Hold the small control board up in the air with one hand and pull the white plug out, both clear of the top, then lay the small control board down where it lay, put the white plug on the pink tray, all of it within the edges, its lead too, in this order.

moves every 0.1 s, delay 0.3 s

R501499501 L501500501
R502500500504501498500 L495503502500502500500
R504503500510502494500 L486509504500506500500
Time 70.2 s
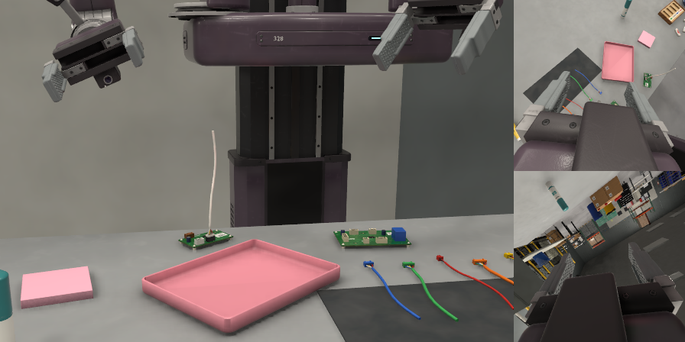C513 R451507425522522405592462512094e441426481 L547504423446568450432500573094e578399471

R507505500516503491500 L477516506500511499500
R508507499521504488500 L472521508500514499500
R510508499526505485500 L466525509500517499500
R512509500530506483500e513467480 L461528511500520499500e488514485
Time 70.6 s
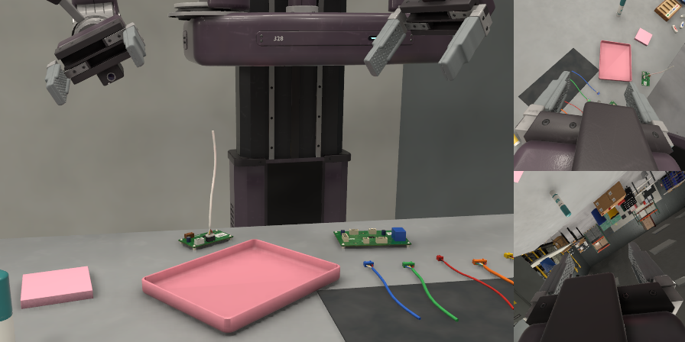C513 R452508425522530407589456507094e443423480 L543507424443568453436500577094e577400469

R513509501532506483500 L458530513500523499500
R513508502532505482500 L457532515500525499500
R514507502532506482500e506487487 L457533516500526499500e470530470
R515507502532506482500 L458533516500528499500
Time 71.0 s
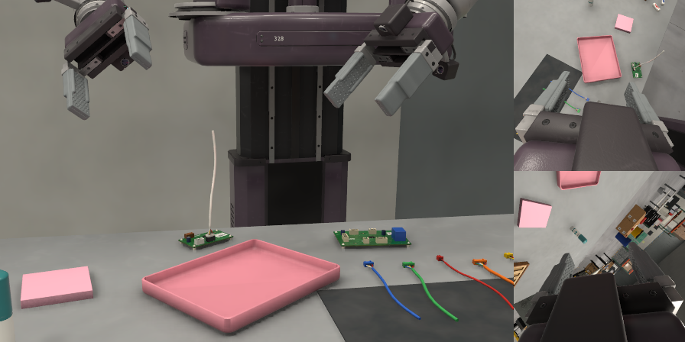C513 R457511424525558422576439479094e449411474 L528518427435569469459501591094e570409461

R514506502532506482500 L460533517499530499500
R515505502533506481500 L462533518499531498500
R515504502532507481500 L464532518500532498500
R516503502532507482500 L467531518500534498500
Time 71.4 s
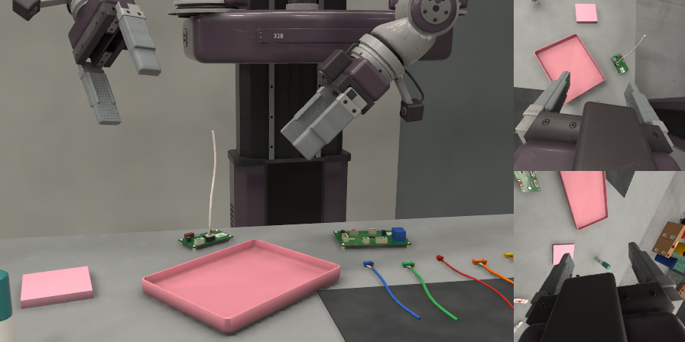C513 R462515425538579452557439445094e453403465 L510532434429571496496502600094e557422450

R516502503532507482500 L474527517500534498500
R516501503532506482500 L480523516499531498500
R515500503529506483500 L486518514499527499500
R513500503525505485500 L490514511500523499500
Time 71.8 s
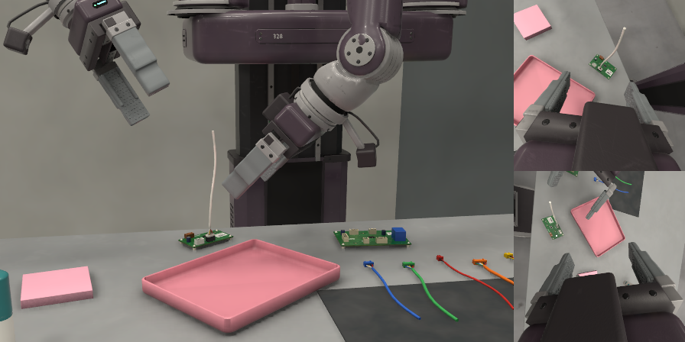C513 R468517425557581486536459416094e449403450 L494546441438573529543501590094e544437445

R511499502520504488500 L493512509500516499500
R508499501516504490500 L494511509500509500500
R506498501510503494500 L496507507
R503499502504501497500 L498503504499501500500
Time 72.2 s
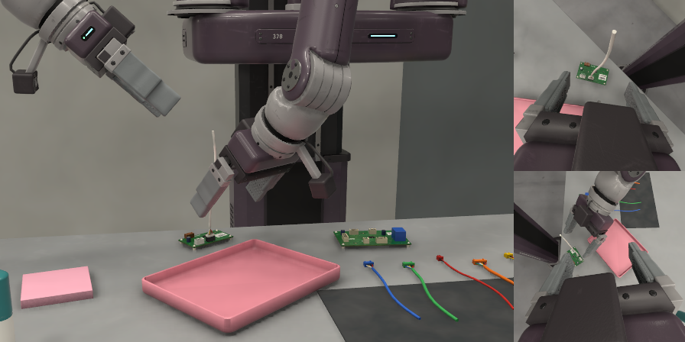C513 R473517426574566511523490403094e445413439 L488553446454574549573500568094e534448444

R502499502
R501499501
hold
hold
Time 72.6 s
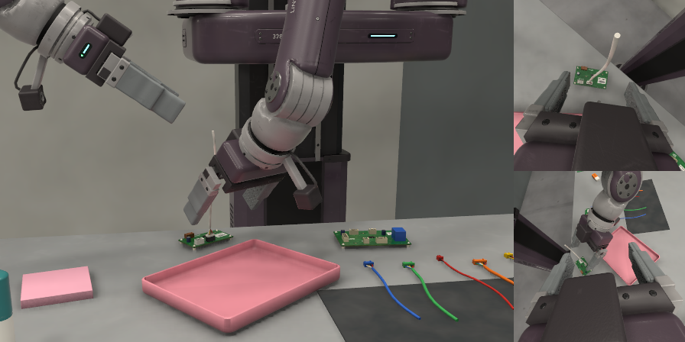C513 R475517426579559516520501402094e443418435 L487556448457574551577500564094e531452444

hold
R502498502 L501498501
hold
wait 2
L496501498
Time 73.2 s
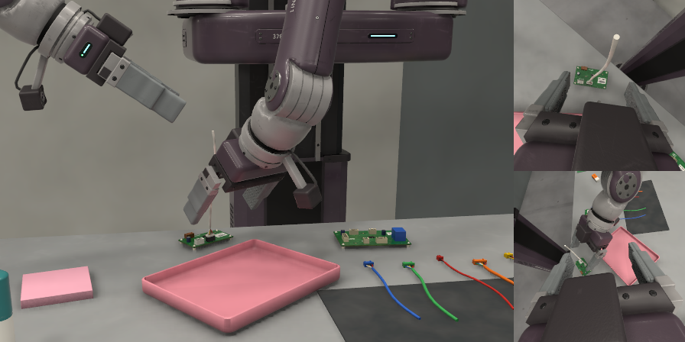C513 R475517426579559516520500402094e443418435 L487556448457574551577500564094e531452445

L492504495
L490510499
L491516505
L493518508
L494516508
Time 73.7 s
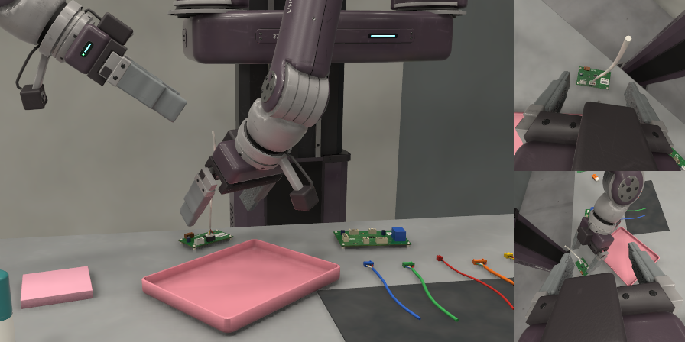C513 R475517426579559516520500402094e443418435 L485557446457574551577500564094e530454445

L496513507
L498509505
L500504503500500500500
hold
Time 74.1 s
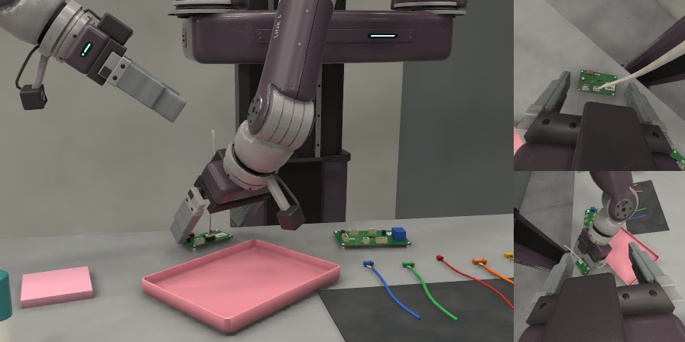C513 R475517426579559516520500402094e443418435 L481564449457574552577500564094e528461446

hold
L500500501500500500460
L500500501500500500460
L501500501500500500460
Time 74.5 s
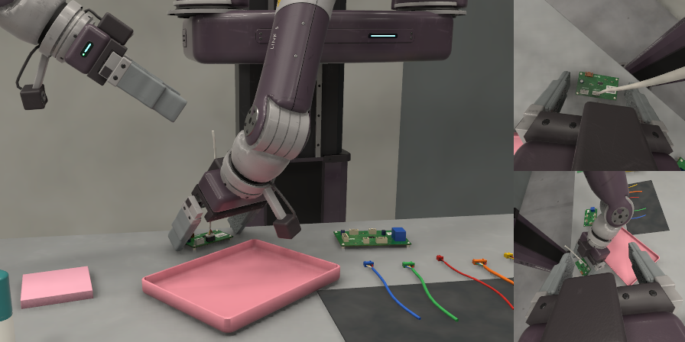C513 R475517426579559516520500402094e443418435 L481566450457574552577500564094e527463446

L501500502500500500490
L501500502500500500490
L501500502500500500490
hold
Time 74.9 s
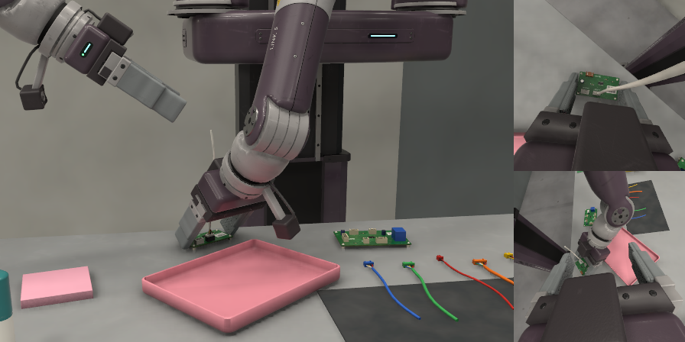C513 R475517426579559516520500402094e443418435 L480566450457574552577500564069e527463446

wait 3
L502493501
L502486501500498500500
L501482499500493501500
L502484498501489503500
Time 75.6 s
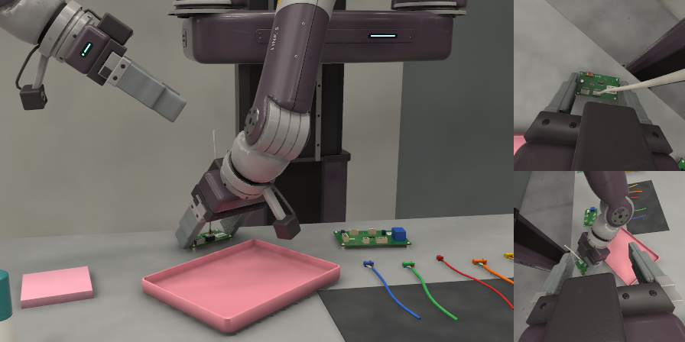C513 R475517426579559516520500402094e443418435 L480566450457574551577500564069e527463446

L503484497502484504500
R502500501500500500460 L504483495502481504500
R506503502500500500460 L506482493502478505500
R512506504500500500460 L509482492502478505500
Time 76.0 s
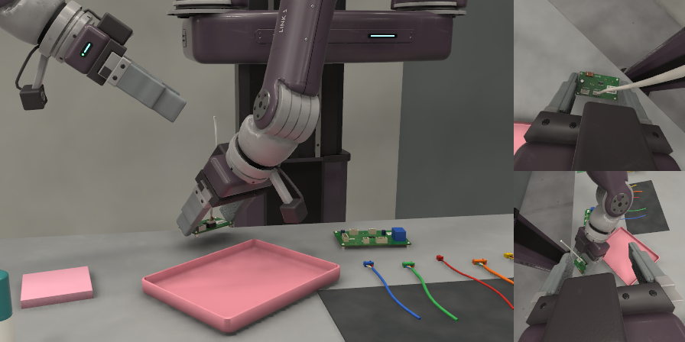C513 R475517426579559516520500402094e443418435 L481560449451573547571501571069e529456446

R517510506500500500470 L512483490502477505500
R521512506 L514485488502477505500
R524514507 L517487487502477506500
R526516507 L519488486502477506500
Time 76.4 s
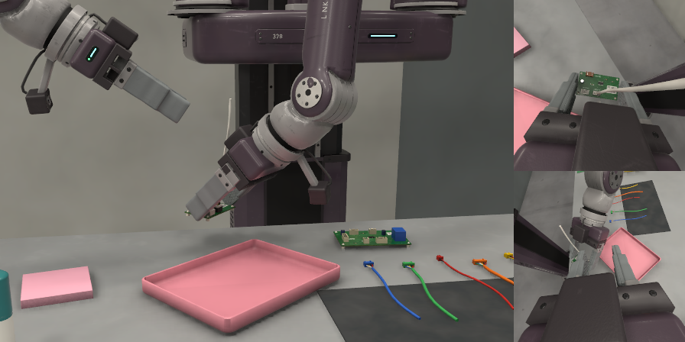C513 R477519426580558516520500402042e444419434 L483553446434568532546503589069e535449446

R528517508 L520489485501478505500
R528517508 L520491485501480504500
R525516507 L519493487501483504500
R521515506 L517495489501486503500
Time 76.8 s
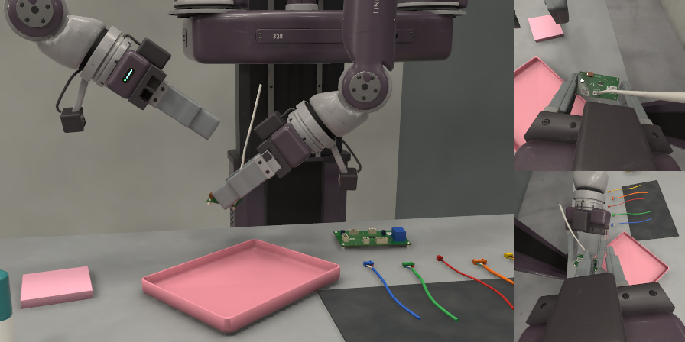C513 R487525428580558516520500402024e448424430 L490548440422562509513502599069e542444446

R518512505499501501500 L513497491501489502500
R516510505 L510498493501492502500
R513508505 L506498497500495501500
R509506503
